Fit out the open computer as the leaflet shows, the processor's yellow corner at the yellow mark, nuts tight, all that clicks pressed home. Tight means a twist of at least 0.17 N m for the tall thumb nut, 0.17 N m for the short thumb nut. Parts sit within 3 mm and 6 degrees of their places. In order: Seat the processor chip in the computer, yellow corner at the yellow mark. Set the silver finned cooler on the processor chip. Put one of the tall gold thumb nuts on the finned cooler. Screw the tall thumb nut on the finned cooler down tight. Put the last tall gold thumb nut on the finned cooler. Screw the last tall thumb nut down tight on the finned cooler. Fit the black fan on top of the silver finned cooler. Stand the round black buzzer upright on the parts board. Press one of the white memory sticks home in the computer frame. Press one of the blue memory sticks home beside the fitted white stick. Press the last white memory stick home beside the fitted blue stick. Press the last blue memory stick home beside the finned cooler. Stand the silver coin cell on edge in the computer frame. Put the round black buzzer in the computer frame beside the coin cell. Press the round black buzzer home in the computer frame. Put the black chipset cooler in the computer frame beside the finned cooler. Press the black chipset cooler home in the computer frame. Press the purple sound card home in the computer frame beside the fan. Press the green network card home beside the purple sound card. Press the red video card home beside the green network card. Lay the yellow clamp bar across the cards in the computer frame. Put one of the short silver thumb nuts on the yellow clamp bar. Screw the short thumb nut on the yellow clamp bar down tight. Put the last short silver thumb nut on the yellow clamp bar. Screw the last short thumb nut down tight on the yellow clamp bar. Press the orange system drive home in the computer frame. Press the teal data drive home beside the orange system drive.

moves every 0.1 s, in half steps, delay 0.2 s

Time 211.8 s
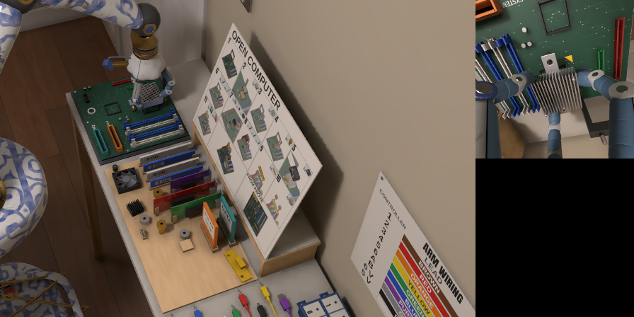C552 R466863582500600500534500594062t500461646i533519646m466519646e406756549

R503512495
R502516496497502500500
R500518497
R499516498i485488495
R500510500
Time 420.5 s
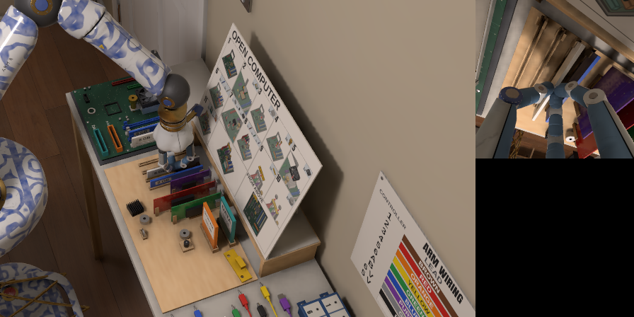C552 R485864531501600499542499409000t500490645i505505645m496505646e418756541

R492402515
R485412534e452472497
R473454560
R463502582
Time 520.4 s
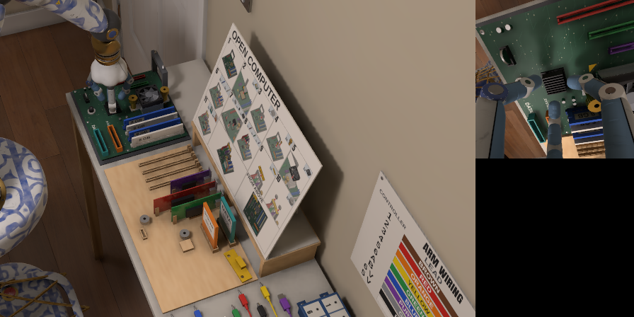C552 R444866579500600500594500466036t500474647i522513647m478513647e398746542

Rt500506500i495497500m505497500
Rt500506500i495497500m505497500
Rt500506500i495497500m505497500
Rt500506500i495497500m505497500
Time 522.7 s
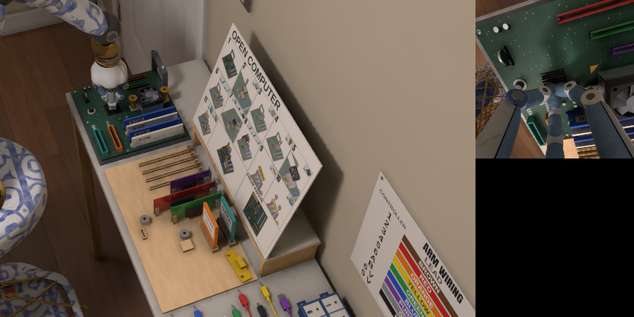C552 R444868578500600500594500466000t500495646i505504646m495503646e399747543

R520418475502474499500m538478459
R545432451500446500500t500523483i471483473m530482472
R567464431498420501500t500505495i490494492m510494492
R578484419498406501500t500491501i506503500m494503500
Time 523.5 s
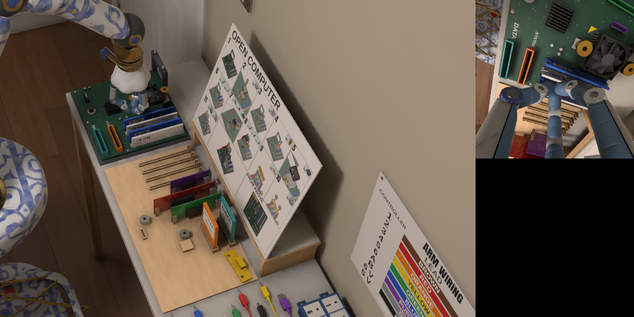C552 R463853558500600501589500546008t500487646i510506646m490506646e411739524

R580498415500400500500e553508451
R578498416500400500500
R580498418499402498500
R575498419500406497500
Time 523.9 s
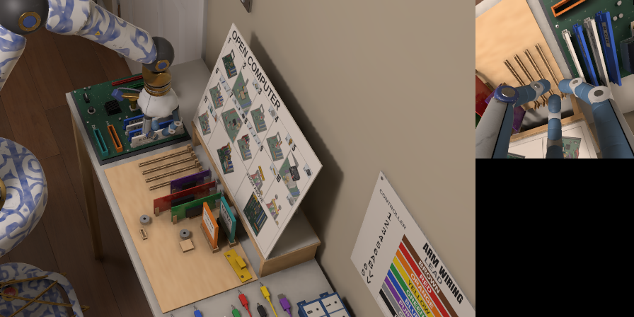C552 R480853540499600500535500594014t500485647i513507647m487507647e422741513

R571498426500412497500
R552504444499434498500
R531510468499460498500
R512512487500482500500
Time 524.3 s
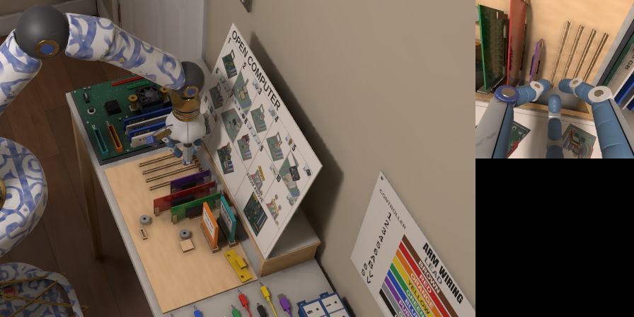C552 R496852523499600500470500595014t500485647i513507647m487507647e432745503

R503508495500494500500
hold
R498502501
hold
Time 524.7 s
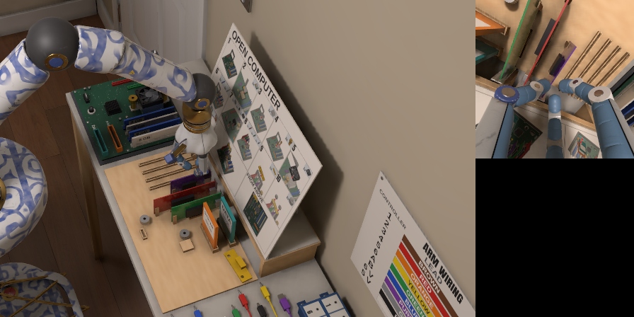C552 R498854520499600500458500591014t500485647i513507647m487507647e434746502

hold
R500512500502502499500
R500524497503502500500
R500526497503502500500
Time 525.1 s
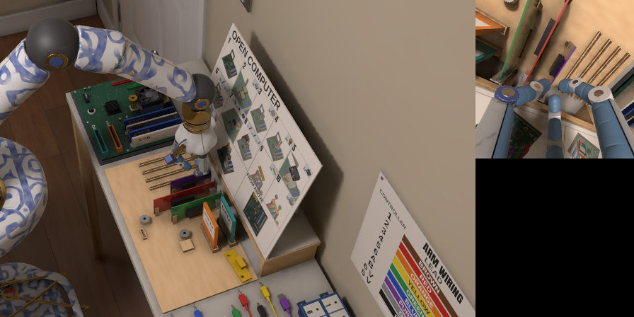C552 R498855520499600500458500591014t500485647i513507647m487507647e434746502

R500522497
R500516500
R500510500
hold
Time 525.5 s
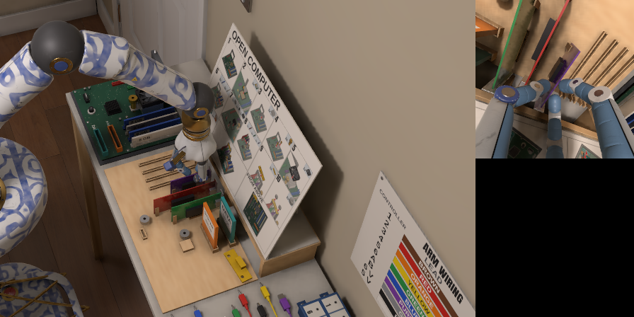C552 R498860520499600501459498591014t500485647i513507647m487507647e436748502

hold
Rt500503500i497499500m502499500
Rt500506500i495497500m504498500
hold
Rt500506500i495497500m505498500
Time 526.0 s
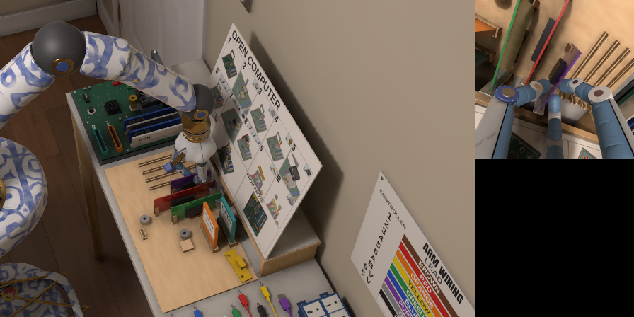C552 R498861520499600501459498591013t500486647i512507647m487507647e436748502

Rt500501500i499499500m505497500
Rm505497500
Rt500500499m505496499
Rt500513494i486492492m511493492
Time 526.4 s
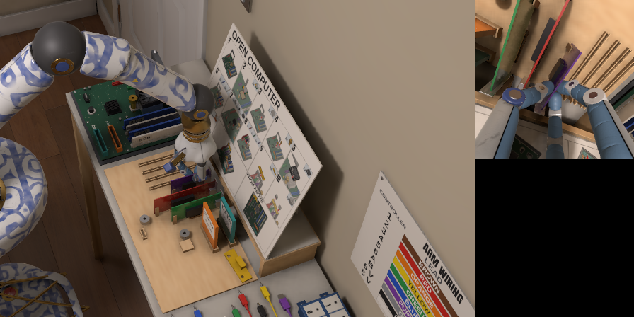C552 R498861520499600501459498591005t500490648i509505648m492505647e436748502

Rt500522487i475485481m522486481
Rt500528482i468481472m529482472
hold
Rm528483474
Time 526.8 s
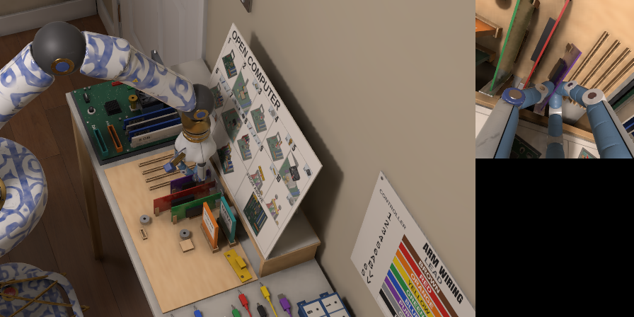C552 R498861520499600501459499591000t500492646i506504646m495504646e436748502

hold
Ri471482473
hold
R500496500
R500484500
R500464500
R498436504
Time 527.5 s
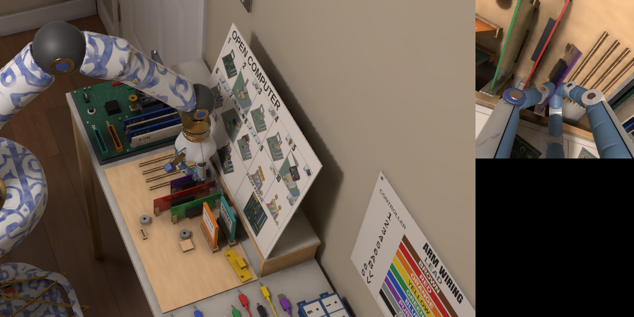C552 R498860520499600501459499591000t500492646i505504646m495504646e436748502

R493412514
R482410537
R471424562500500500500
R461450584
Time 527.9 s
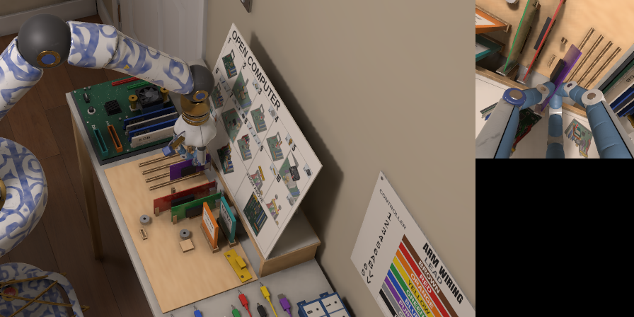C552 R497844523500600502459499591000t500492646i505504646m495504646e428741501

R455474595
R453486602498500501500
R451488603
R453490602
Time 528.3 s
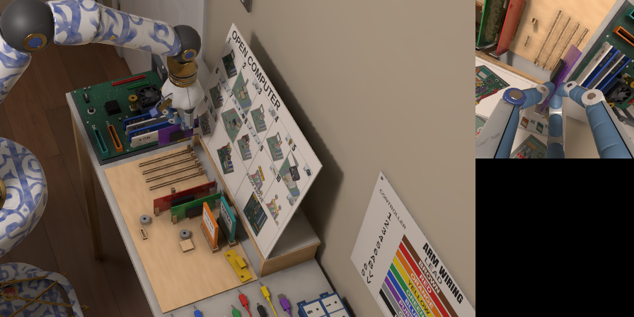C552 R488836543500600501459499591000t500492646i505504646m495504646e422739508

R453490602500498500500
R453490602e482508547
R452490600500500500500
R452488600
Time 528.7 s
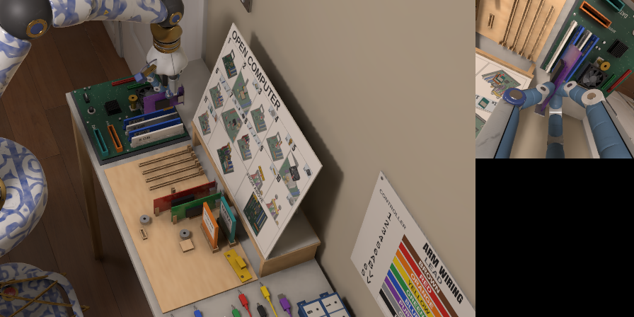C552 R478834565500600500459500591000t500492646i505504646m495504646e419740517

R454490600500500500500
R456506596
R460522588
R470544563
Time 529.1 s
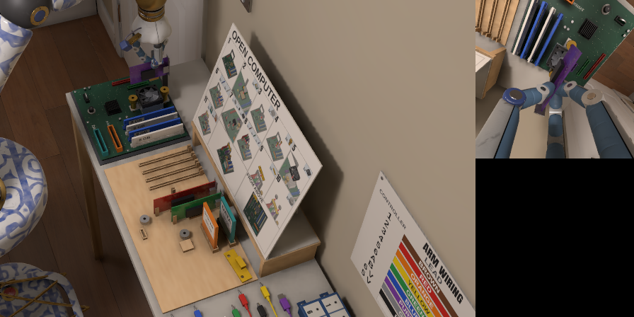C552 R468833586501600499459501591000t500492646i505504646m495504646e417744528

R482562540
R492574518
R498574507
R500560500
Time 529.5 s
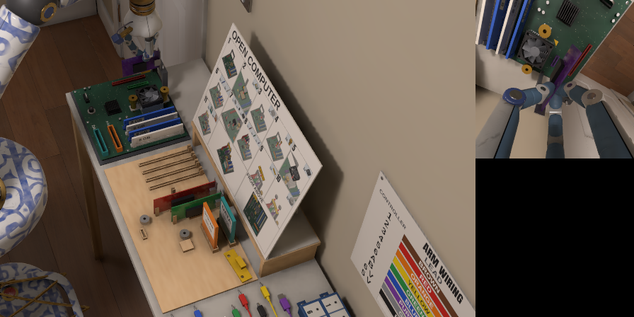C552 R464845596501600499459501591000t500492646i505504646m495504646e419751535

R500540500
R499522498499500498500
R499512498
hold
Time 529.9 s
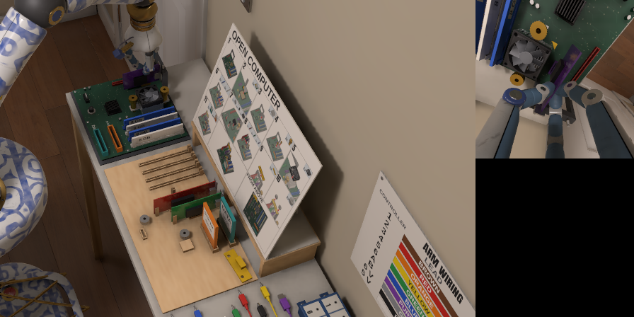C552 R463855596501600499459501591000t500492646i505504646m495504646e421754538

R502500499
hold
R500500500
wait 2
R502504499
R500510497498502501500
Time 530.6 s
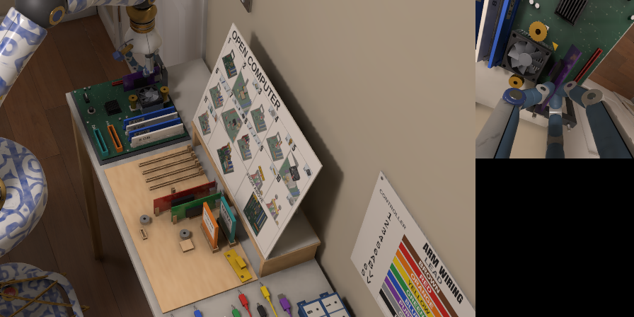C552 R463856596501600499459502591000t500492646i505504646m495504646e421755538

R500512497
R500512500
R500510500
R500506500
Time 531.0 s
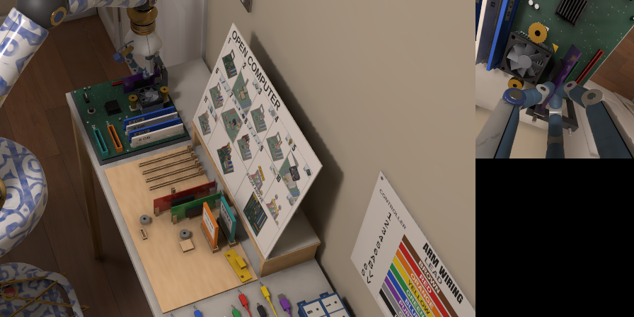C552 R464858596501600498459502591000t500492646i505504646m495504646e421756539

hold
hold
R500510500t500531476i465479463m533479464
R500516500t500532475i464478461m535479462
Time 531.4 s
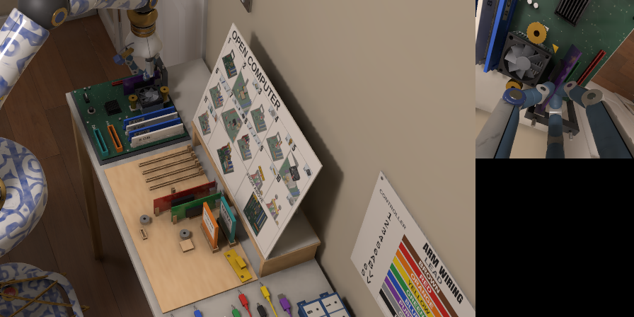C552 R464859596501600498460502591000t500492646i505504646m495504646e422756539

R500520500m535478462
R500522500
R500522500t500532475i464478461
hold
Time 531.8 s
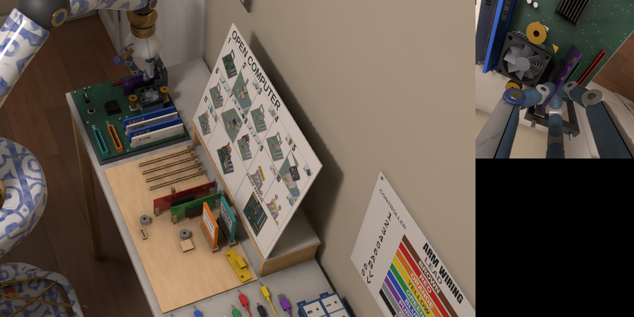C552 R464860595501600498460502591000t500493646i505504645m496504645e422757539

hold
R500514500
R500508500
R498500501
R498496501
R498494501m535478461
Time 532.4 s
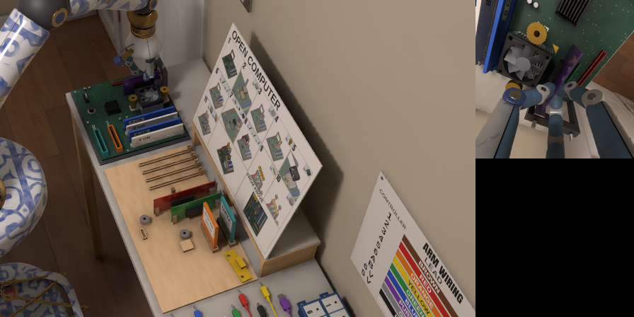C552 R464860595501600498460502591000t500493646i505505646m496505645e422757539

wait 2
R500496500t500518489i479487483m520487483
R500498500t500501500i499500500m501500500
Rt500499500i501500500m499500500
Rt500499500i501501500m499501500
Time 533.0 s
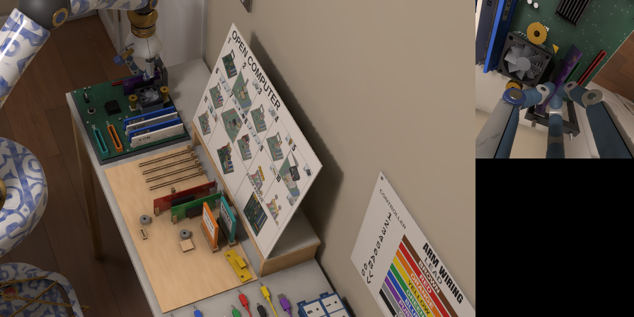C552 R464859595501600498460502591000t500492646i506505646m495505646e422756539

Rt500499499i501500499m499500499
Rt500498499i501501499m498501499
Rt500496499i504501500m496501500
Rt500495500m495501501
Rt500497501i504501501
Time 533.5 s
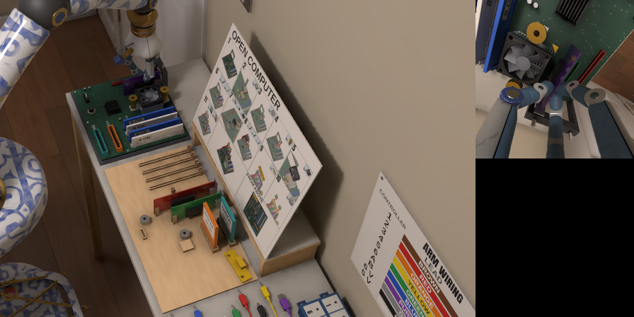C552 R464859596501600498459502591005t500489646i508506646m492507646e422756539

R500490500
R500474500
R502446496500504500500i501500500m499500500
R504416489500510500500
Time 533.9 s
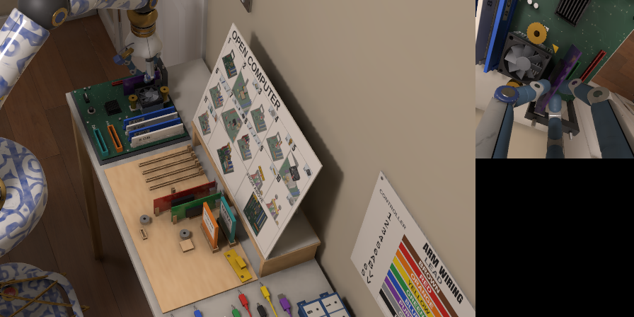C552 R464858596501600498460502591013t500485647i512507647m488507647e421755538

R511412467500530500500i501500500m499500500
R525432434500560500500
R536466408500584500500
R542494395500596500500
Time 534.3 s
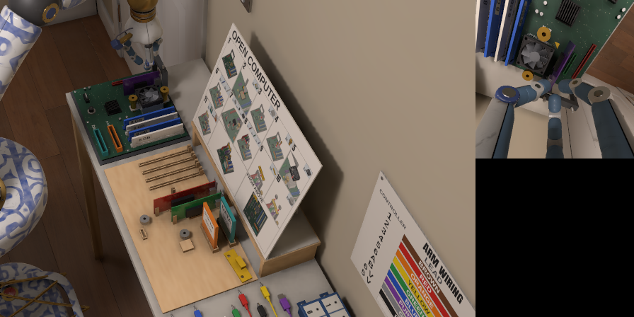C552 R465842591501600499475502597013t500485647i513507647m488507647e417747531

R542512392500602500500
R542518392500602500500
R543518391500602500500
R543518391500602500500e503494485
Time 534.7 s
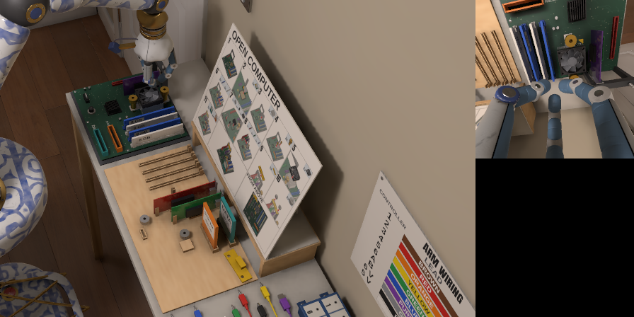C552 R474841568501600499545501589014t500485647i513507647m487507647e416741523

R542518392500602500500
R542516392500602500500
R543516391500602500500
R542518390500602500500
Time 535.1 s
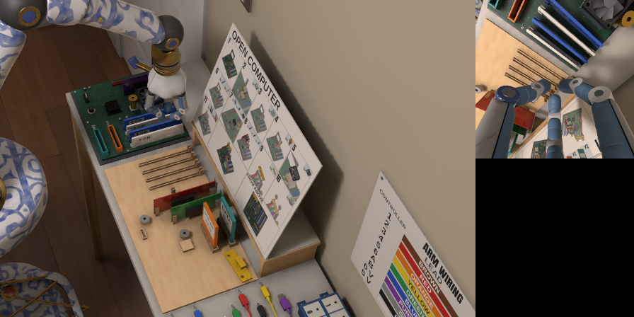C552 R483845545500600500594500534014t500485647i513507647m487507647e418741520

R540518391500602500500
R542518392500602500500
R540518394498600501500
R539518398498596501500
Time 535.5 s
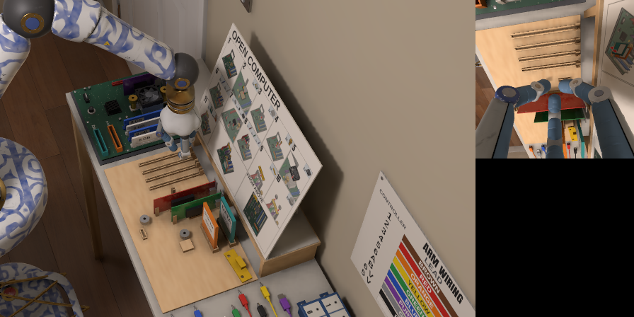C552 R492849522500600500591500459014t500485647i513507647m487507647e424743517

R533516416499580498500
R523518443499552498500
R511516470499528498500
R505512488
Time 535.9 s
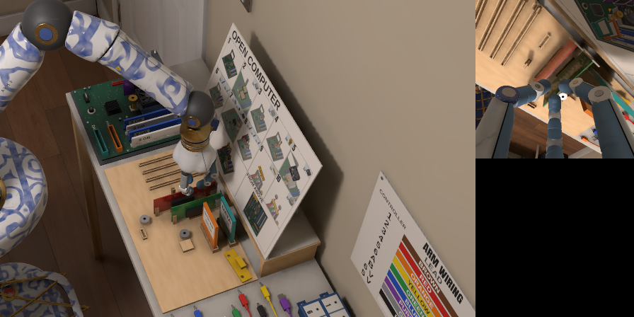C552 R499852502499600500549500413014t500485647i513507647m487507647e431748515

R500508497500502500500
hold
hold
hold
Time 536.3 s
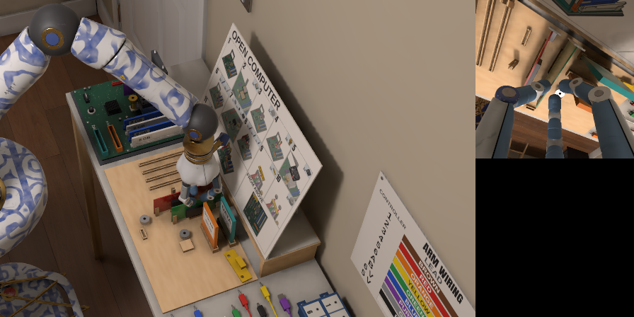C552 R500855500499600500542500409014t500485647i513507647m487507647e433749515

R500510500
R500520500503500500500
R500524500
R500520500
